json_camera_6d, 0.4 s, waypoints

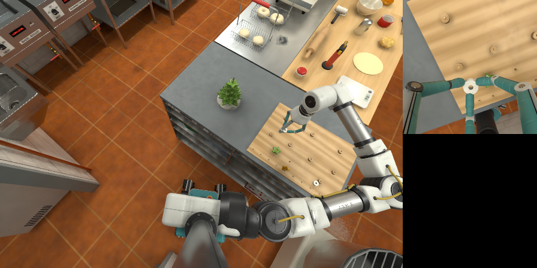R 427 -23 931, 1 36 93, 0 93 -36, 21, tips 0 -17 199, 16 9 199, -14 8 200. Base. Camera 1026, -1 -36 -93
{"arm": {"position": [0.427, -0.023, 0.931], "rotation": [1.000, -0.004, -0.005, 0.002, 0.933, -0.361], "gripper": 0.021, "thumb": [0.000, -0.017, 0.199], "index": [0.016, 0.009, 0.199], "middle": [-0.014, 0.008, 0.200]}, "base": [0.000, 0.000, 0.000]}

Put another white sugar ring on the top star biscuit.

{"arm": {"position": [0.321, -0.151, 0.919], "rotation": [1.000, -0.005, -0.005, 0.002, 0.934, -0.357], "gripper": 0.007, "thumb": [0.000, -0.012, 0.198], "index": [0.009, 0.005, 0.197], "middle": [-0.008, 0.004, 0.197]}, "base": [0.000, 0.000, 0.000]}
